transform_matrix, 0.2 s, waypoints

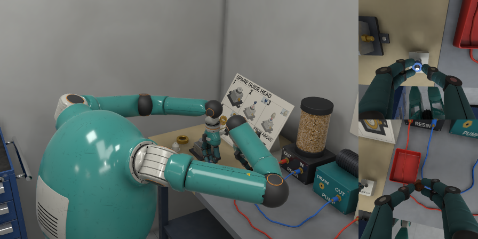R 450 -269 992, 42 -2 -91, -4 -100 1, 11, tips 0 -15 145, 12 14 146, -12 13 146. L 468 -63 922, 1 0 -100, -31 -95 0, 12, tips 0 15 145, 12 -15 146, -12 -13 145. Base. Camera -679 -1024 1868, 63 63 -45, 71 -70 1
right matrix: 0.905 -0.035 0.425 0.450 -0.029 -0.999 -0.021 -0.269 0.425 0.007 -0.905 0.992; gripper: 0.011; thumb: 0.000 -0.015 0.145; index: 0.012 0.014 0.146; middle: -0.012 0.013 0.146
left matrix: 0.952 -0.307 0.005 0.468 -0.307 -0.952 -0.001 -0.063 0.005 -0.001 -1.000 0.922; gripper: 0.012; thumb: 0.000 0.015 0.145; index: 0.012 -0.015 0.146; middle: -0.012 -0.013 0.145
base: 0.000 0.000 0.000

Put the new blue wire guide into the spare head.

right matrix: 0.905 -0.035 0.425 0.450 -0.029 -0.999 -0.022 -0.269 0.425 0.007 -0.905 0.992; gripper: 0.000; thumb: 0.000 0.002 0.137; index: 0.012 -0.001 0.139; middle: -0.012 0.001 0.141
left matrix: 0.952 -0.307 0.005 0.480 -0.307 -0.952 0.000 -0.045 0.004 -0.002 -1.000 0.943; gripper: 0.000; thumb: 0.000 0.003 0.139; index: 0.012 -0.004 0.142; middle: -0.012 -0.005 0.143
